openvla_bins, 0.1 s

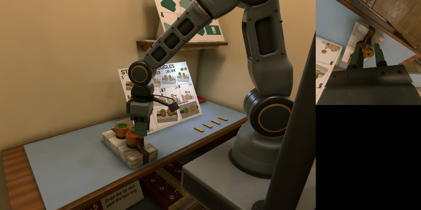R -50 78 646, -4 93 36, -15 35 -92, 30. Base. Camera 1291, 3 -93 -36

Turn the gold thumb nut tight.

128 128 129 129 86 112 82 128 128 128
